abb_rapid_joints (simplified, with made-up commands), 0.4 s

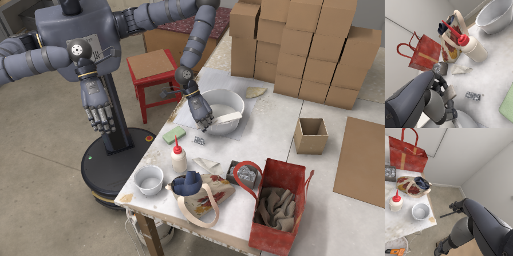R joints 109 19 -88 101 -108 89 -99, 534 4 312, 0 0 -100, 100 0 0, 96, tips 15 -12 123, 21 106 124, 4 106 125, -13 107 122, -28 104 102. L joints -54 122 27 119 42 -48 73, 512 345 95, 2 25 -97, -100 8 0, 15, tips 17 -26 106, 18 -66 107, 6 -44 70, -10 -40 63, -21 -39 57. Torso joints 652. Camera 1335 23 1023, -65 22 -73, 37 93 -5
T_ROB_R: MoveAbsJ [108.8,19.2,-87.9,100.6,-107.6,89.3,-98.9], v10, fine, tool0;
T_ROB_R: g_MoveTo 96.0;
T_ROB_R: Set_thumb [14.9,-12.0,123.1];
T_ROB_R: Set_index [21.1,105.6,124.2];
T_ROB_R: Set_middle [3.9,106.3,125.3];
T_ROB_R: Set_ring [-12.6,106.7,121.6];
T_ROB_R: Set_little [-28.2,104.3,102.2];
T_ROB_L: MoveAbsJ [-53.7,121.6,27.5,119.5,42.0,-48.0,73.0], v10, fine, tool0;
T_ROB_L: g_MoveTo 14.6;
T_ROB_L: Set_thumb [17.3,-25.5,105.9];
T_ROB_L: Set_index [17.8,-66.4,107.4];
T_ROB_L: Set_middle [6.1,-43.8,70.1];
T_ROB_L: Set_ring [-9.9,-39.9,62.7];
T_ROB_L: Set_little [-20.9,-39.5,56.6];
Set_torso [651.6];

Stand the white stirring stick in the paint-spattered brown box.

T_ROB_R: MoveAbsJ [108.8,19.3,-87.9,100.7,-107.6,89.3,-98.8], v10, fine, tool0;
T_ROB_L: MoveAbsJ [-51.5,121.4,27.1,120.0,44.0,-48.3,71.4], v30, fine, tool0;
T_ROB_L: g_MoveTo 0.1;
T_ROB_L: Set_thumb [17.5,-33.0,103.2];
T_ROB_L: Set_index [19.2,-56.3,103.5];
T_ROB_L: Set_middle [6.1,-43.8,65.8];
T_ROB_L: Set_ring [-9.8,-40.3,58.4];
T_ROB_L: Set_little [-21.0,-40.0,53.6];
